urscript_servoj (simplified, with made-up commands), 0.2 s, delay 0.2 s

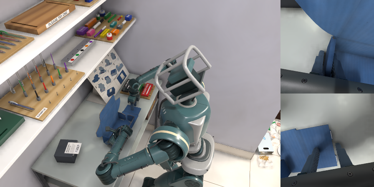R joints 69 57 -87 106 78 -75 51, 424 -245 765, 0 9 -100, -1 -100 -9, 40. L joints 67 36 -99 119 22 -83 93, 457 108 780, 65 3 -76, 0 -100 -3, 17. Torso joints 325. Base. Camera -53 819 1984, 27 -68 -68, -93 -36 -1
right: servoj([1.1991, 0.9921, -1.5209, 1.8552, 1.3547, -1.3120, 0.8814])
right: rq_move(161)
left: servoj([1.1699, 0.6293, -1.7203, 2.0830, 0.3799, -1.4413, 1.6188])
left: rq_move(214)
set_torso([0.325])
set_base([0.000, 0.000, 0.0000])

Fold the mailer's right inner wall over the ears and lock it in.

right: servoj([1.2143, 0.9779, -1.5065, 1.8681, 1.3697, -1.3360, 0.9011])
right: rq_move(162)
left: servoj([1.1492, 0.6212, -1.7419, 2.0619, 0.3239, -1.4342, 1.6419])
set_torso([0.324])
